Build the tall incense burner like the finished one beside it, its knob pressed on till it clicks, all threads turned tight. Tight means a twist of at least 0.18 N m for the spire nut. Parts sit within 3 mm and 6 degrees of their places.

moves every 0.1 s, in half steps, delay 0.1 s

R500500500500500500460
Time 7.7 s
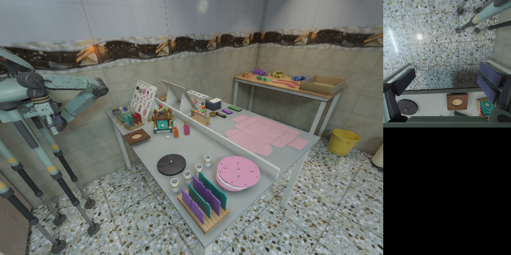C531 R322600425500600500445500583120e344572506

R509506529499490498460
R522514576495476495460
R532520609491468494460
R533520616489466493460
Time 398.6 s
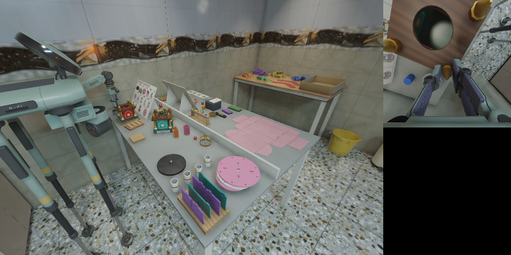C531 R325630581500600500445500417023e277591508

R500502498500614500500e499500498
R500502498500614500500e499496496
R500502498500612500500
R500502498500610500500
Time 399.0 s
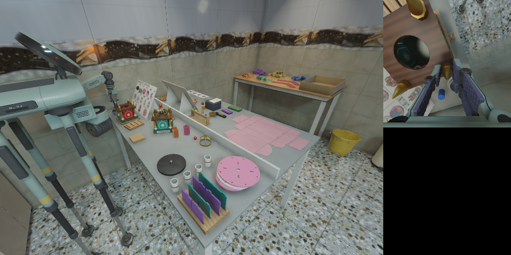C531 R325630581500600500401500486023e277591508

R500502498500584500500
R500502498500538500500
hold
hold
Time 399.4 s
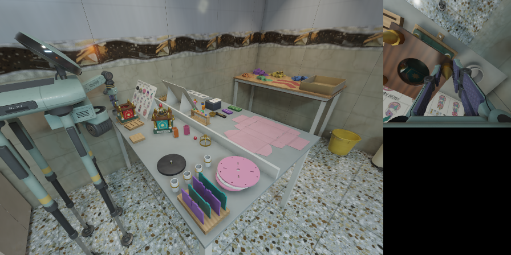C531 R325630581500600500406500534023e276595510

R500500500
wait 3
R500500500500500500510
hold
hold
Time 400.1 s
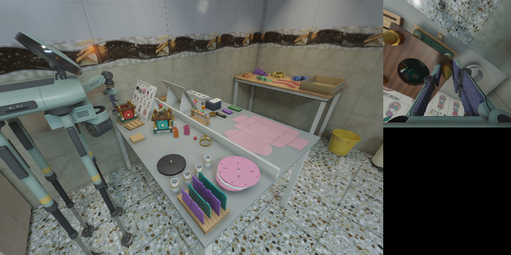C531 R325630581500600500406500534024e276596510

hold
R500500500500494500500
R500500500500458500500
R500500498500414500500
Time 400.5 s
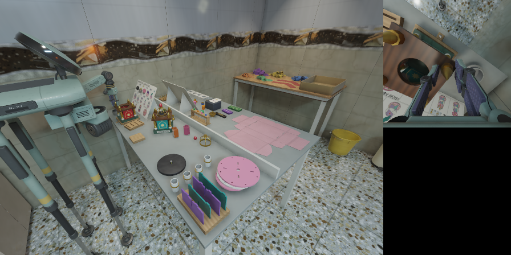C531 R325630581500600500405500532034e276595510

R500500498500392500500
R500500500500386500500
R500500500500388500500e506464485
R500500500500386500500e505474489
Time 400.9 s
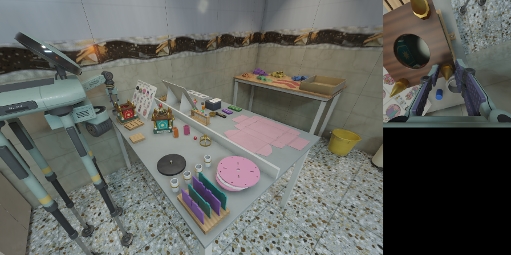C531 R325630581500600500408500462034e277590508

R500500500500386498500e501492496
R500500502500386498500e500500500
R500500500500388500500e500500500
R500500500500386500500e500504502
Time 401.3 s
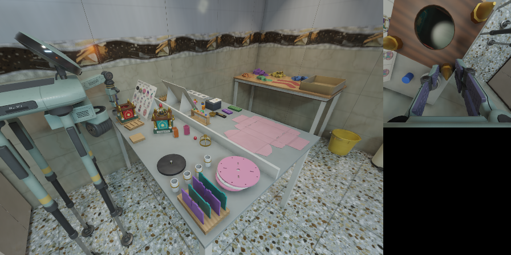C531 R325630581500600500468500405034e277587506

R500500500500388500500e500504502
R500500500500386500500e500502502
R500500500500388500500e500496498
R500500500500388500500e500496498
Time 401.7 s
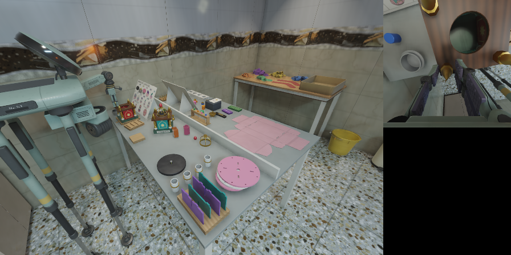C531 R325630581500600500550500413034e277587507

R500500500500386500500e500502500
R500500500500386500500e500504502
R500500500500386500500e500504502
R500500500500388500500e500502502
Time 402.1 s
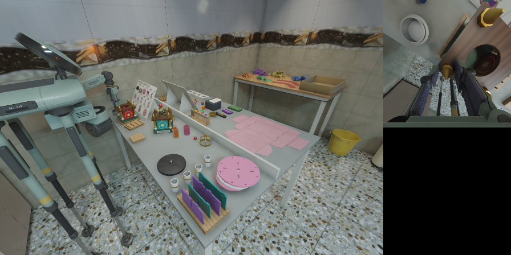C531 R325630581500600500598500480034e277587506

R500500500500388500500e500500500
R500500500500388500500e500498500
R500500500500390500500e500498500
R500500500500386500500e500500500
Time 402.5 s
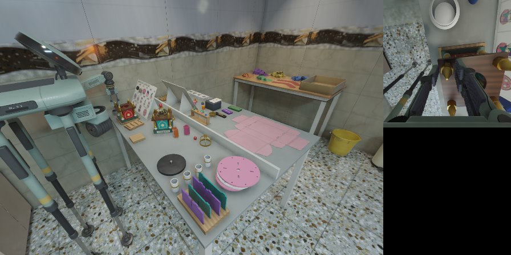C531 R325630581500600500586500550034e277587507

R498500500500386500500e500500500
R500500500500386500500e500500500
R500500500500388500500e500502500
R500500500500392500480e500504502
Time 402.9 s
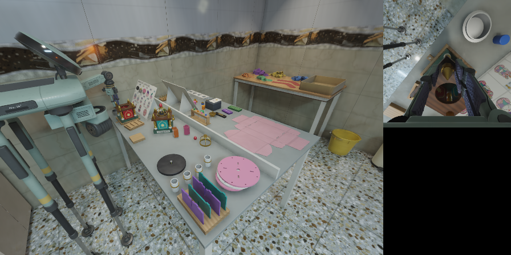C531 R325630581500600500509500600034e277587506

R500500500500428500500
hold
R500500500500496500500
Re499508504
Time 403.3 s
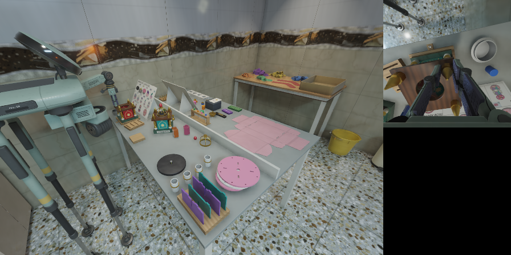C531 R325630581500600500457500590024e277587507

hold
R500500498498506500500
R500500498500542500500
R500500498500586500500
